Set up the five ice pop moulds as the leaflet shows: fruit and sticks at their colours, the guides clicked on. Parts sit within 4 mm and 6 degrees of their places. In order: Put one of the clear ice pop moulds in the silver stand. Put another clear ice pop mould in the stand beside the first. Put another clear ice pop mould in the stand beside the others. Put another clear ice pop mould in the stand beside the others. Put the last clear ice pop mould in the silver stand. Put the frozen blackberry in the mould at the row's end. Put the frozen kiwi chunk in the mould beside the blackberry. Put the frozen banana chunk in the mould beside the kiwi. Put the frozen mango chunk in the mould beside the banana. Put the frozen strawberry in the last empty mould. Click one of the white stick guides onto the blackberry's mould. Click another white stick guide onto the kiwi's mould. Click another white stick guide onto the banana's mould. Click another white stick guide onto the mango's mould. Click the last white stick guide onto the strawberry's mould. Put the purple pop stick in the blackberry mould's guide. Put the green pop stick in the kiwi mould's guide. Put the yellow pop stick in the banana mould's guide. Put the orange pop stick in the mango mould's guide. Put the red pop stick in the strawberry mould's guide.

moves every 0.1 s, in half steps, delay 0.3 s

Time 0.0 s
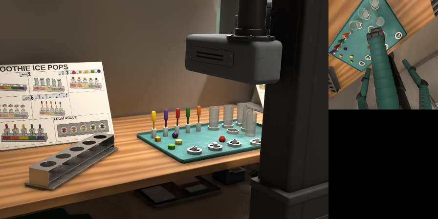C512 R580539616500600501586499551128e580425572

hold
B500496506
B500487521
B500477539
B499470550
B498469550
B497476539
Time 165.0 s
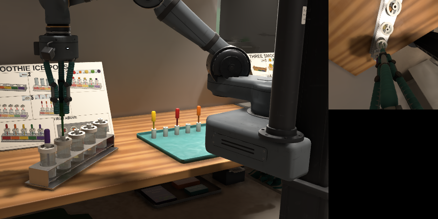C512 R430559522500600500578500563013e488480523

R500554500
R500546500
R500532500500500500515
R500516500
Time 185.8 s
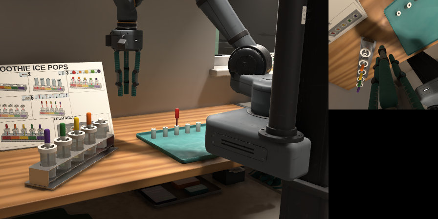C512 R472557581499600500578501562034e522470554

R594532584e552514549
R594532584
R587528579
R578526571
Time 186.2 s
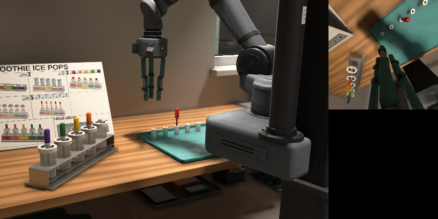C512 R493565600500600500578501562034e533470563

R557520552
R536512533
R517506516
hold
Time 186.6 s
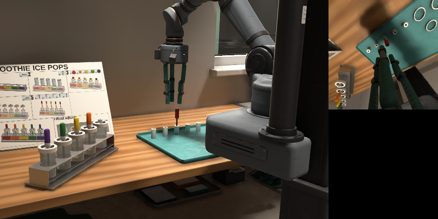C512 R511571616500600499578501562034e543473574

hold
hold
R498512500
R496526501
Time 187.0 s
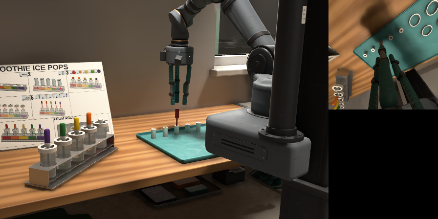C512 R514572620500600500578500562034e546475576

R496540501
R498548500
R500542500
R502530500500502500474
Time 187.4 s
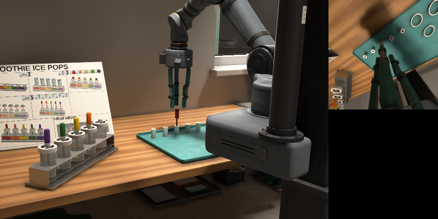C512 R514575620500600500578500562034e545476577

R502516500
hold
hold
hold
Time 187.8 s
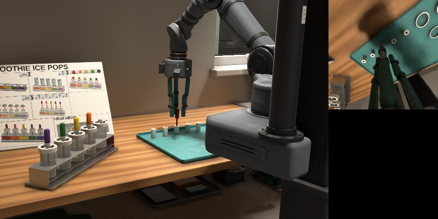C512 R514584620500600499579500562031e543479580

hold
hold
R500500500500498500494
R500496500
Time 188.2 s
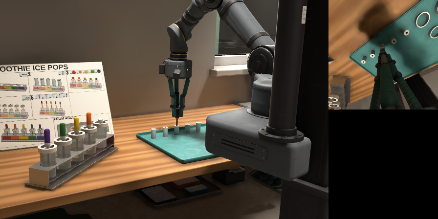C512 R514584620500600500579500562014e543479580

R500482500
R498462500
R493440497
R484426488
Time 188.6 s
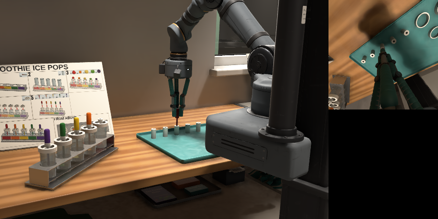C512 R514583620500600500578500562013e543479580

R457428468500500500500
R429440448
R411454435
R404466430
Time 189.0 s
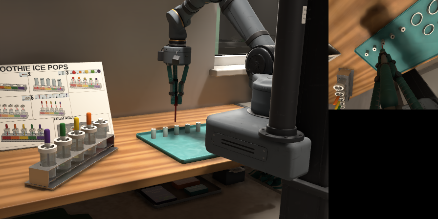C512 R511570618500600500578500562013e544474576

R402474430
R402480430e443508470
R400480429
R402482428
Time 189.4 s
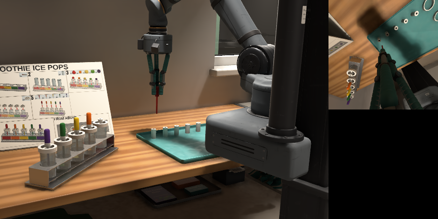C512 R492560604500600500578500562013e535470567

R402482428
R402484430500500500500
R409486435
R420490444
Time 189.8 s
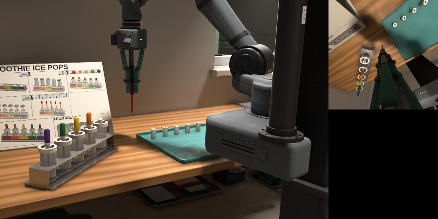C512 R470556588500600500578500562013e522472559

R443496458
R463502473
R482502489
hold
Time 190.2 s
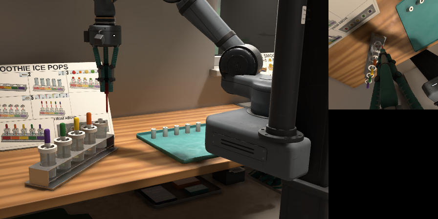C512 R454553575501600500578500562013e507476552

hold
hold
R501504492498500500500
R502510486
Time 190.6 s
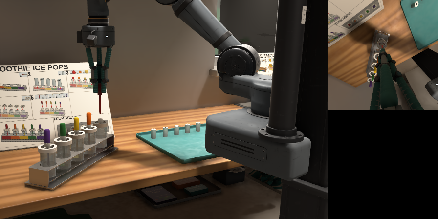C512 R449553572500600500578500562013e503477550

R502512490
R501510496
R500510500
R500512500
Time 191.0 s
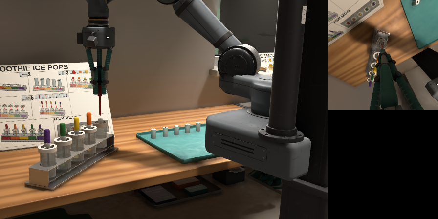C512 R449555570500600499578500562013e504477550

R500514500
R500512500
R500506500
hold
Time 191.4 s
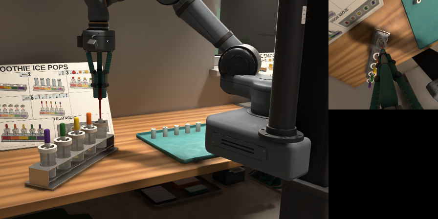C512 R449557570500600499578501562013e504478550

hold
R500516500
R500532500
R500548500
